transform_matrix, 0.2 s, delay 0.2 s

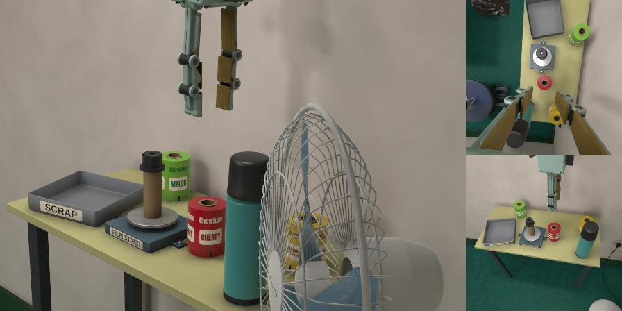R 801 371 286, 0 0 -100, 100 -6 0, 60. Camera -95 -478 590, 71 63 -31, 67 -74 3
matrix: 0.059 0.998 -0.005 0.801 0.998 -0.059 0.000 0.371 -0.001 -0.005 -1.000 0.286; gripper: 0.060

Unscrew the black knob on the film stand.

matrix: 0.229 0.973 0.001 0.788 0.973 -0.229 -0.002 0.440 -0.002 0.002 -1.000 0.246
